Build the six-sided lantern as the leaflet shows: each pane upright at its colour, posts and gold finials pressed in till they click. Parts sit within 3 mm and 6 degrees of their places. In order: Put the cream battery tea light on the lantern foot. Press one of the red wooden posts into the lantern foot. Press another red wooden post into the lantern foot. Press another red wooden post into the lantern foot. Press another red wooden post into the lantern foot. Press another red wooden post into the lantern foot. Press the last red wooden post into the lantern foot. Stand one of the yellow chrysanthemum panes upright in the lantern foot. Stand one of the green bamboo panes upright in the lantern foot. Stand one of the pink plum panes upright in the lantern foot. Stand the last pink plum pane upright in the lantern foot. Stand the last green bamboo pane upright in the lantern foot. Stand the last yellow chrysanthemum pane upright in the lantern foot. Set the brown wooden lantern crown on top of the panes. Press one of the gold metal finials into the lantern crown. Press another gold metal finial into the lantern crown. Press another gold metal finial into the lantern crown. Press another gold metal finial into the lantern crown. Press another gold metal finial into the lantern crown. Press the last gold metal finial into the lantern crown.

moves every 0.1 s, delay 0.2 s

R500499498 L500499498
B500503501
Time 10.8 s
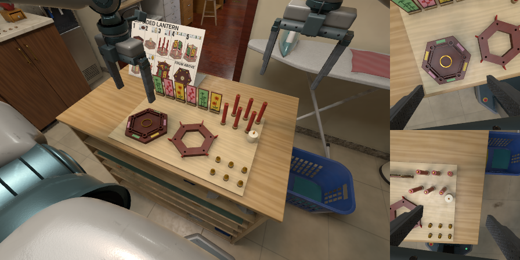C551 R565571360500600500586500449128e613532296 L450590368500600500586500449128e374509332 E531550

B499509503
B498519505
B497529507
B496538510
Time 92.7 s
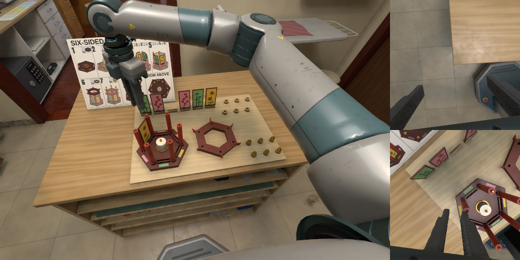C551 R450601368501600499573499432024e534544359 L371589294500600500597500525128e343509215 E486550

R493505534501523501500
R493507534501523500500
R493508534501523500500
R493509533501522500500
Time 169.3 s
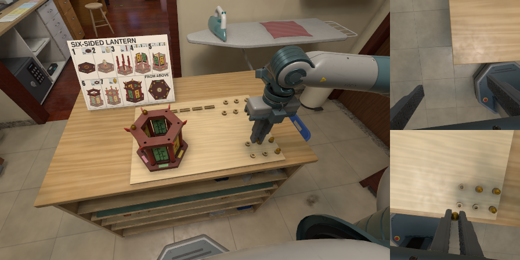C551 R549616341500600500599500514014e635554328 L370590294500600500597500525128e342509215 E486550

R438473491500503501500e433483545
R437475491e432482540 Le499503501
R436477491500502501500e429481535
R435480490500502500500
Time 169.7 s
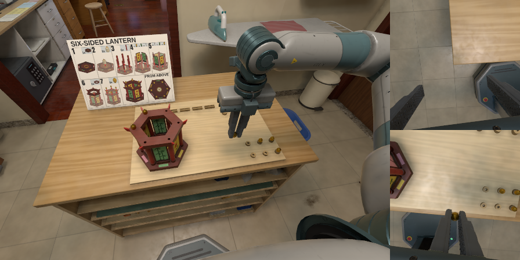C551 R525605338500600501599500511014e609548349 L371591294500600500597500525128e342509215 E486550

R435480491500502500500
R435482491500503501500
R435484491
R434487490500502501500
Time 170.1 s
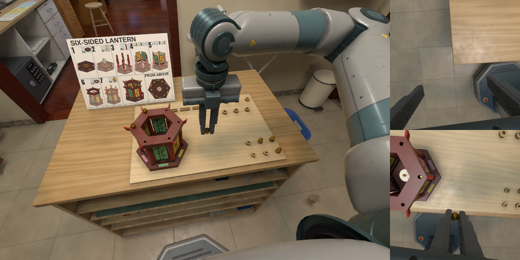C551 R503597335501600500600499508014e583540358 L371589294500600500597500525128e343509215 E486550

R434490491500502501500e430490507
R434493491500502501500e432491503
R436500492500502501500e435494499
R442507492501502501500e440502497
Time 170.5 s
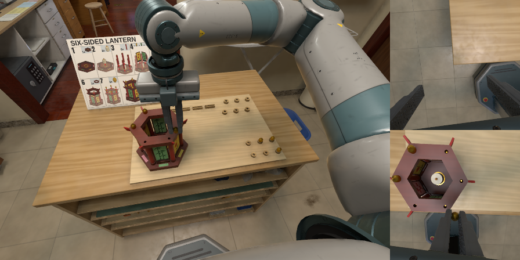C551 R483594332501600500600499506014e565537361 L371590294500600500597500525128e343509215 E486550

R456515494501502501500e455509497
R472518495e474513499
R488515498
hold
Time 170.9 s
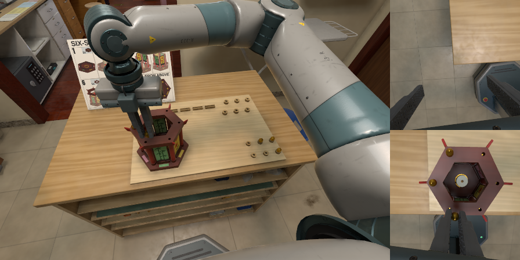C551 R464598330501600500600499503014e542538360 L371590294500600500597500525128e343509215 E486550

R500502500500500501500
R501500499
hold
hold
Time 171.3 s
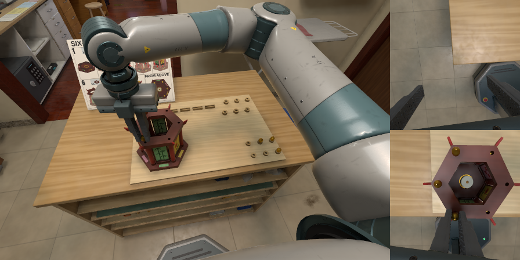C551 R462600330500600500600500503014e541539360 L371590294500600500597500525128e343509215 E486550

hold
hold
R503499499
hold
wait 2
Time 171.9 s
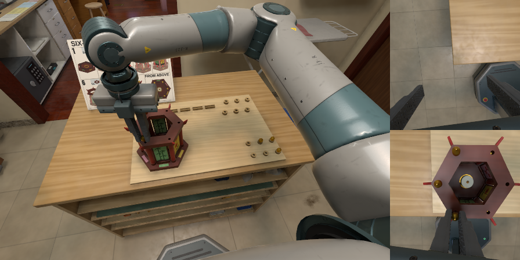C551 R462600330500600500600500503014e541539360 L371590294500600500597500525128e343509215 E486550

hold
R501501500
R501503500
R501507500
R501509500
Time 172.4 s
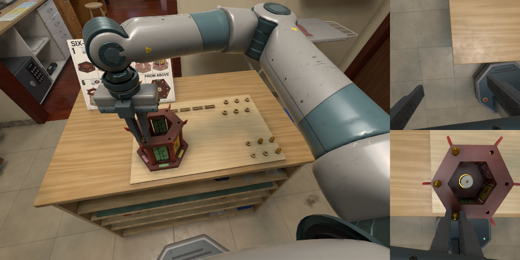C551 R463601330500600500600500503014e541540360 L371590294500600500597500525128e343509215 E486550

R502510499
R502509499
R502506499
hold
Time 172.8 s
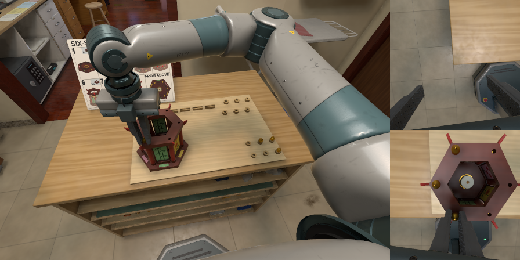C551 R463604330500600500600500503014e542542360 L371590294500600500597500525128e343509215 E486550

R502499499
R502496499
R502495499
hold
hold
